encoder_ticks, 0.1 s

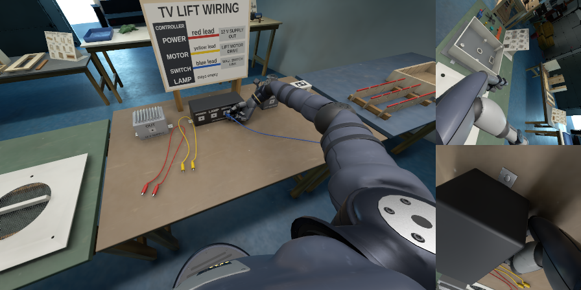R joints 74 46 -83 46 133 -76 90, 652 -296 48, 18 98 -11, -3 -11 -99, 6, tips 13 39 123, 22 60 124, 7 60 125, -10 42 56, -22 42 51. L joints 30 105 4 133 -127 90 0, 449 470 418, 99 10 -10, 13 -91 40, 96, tips 15 12 123, 21 -106 124, 4 -106 125, -13 -107 122, -28 -104 102. Torso joints 632. Base. Head -22 49. Camera 119 -29 500, 61 -24 -76, -37 -93 0
2893,2577,1108,2574,3557,1181,3069,6,13,39,123,22,60,124,7,60,125,-10,42,56,-22,42,51,2385,3245,2088,3557,607,3067,2053,96,15,12,123,21,-106,124,4,-106,125,-13,-107,122,-28,-104,102,632,0,0,2048,1800,2609

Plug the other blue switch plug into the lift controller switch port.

2897,2561,1112,2548,3559,1181,3062,0,22,80,97,20,41,116,5,38,112,-10,42,57,-21,41,52,2368,3249,2097,3554,605,3062,2057,96,15,12,123,21,-106,124,4,-106,125,-13,-107,122,-28,-104,102,632,0,0,2048,1800,2609
